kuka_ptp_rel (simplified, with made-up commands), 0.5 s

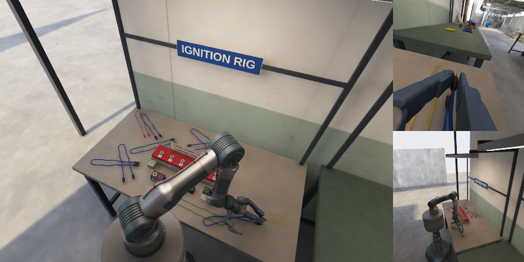R joints 56 59 126 -134 71 11, 188 -540 98, -21 -90 -38, -95 28 -12, 12. Torso joints 266. Base. Camera -274 -226 1179, 70 4 -71, 7 -100 2

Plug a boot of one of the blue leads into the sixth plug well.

PTP_REL {A1 -4.84, A2 -7.07, A3 -4.68, A4 15.92, A5 -7.40, A6 5.74}
GRIP(0.0)
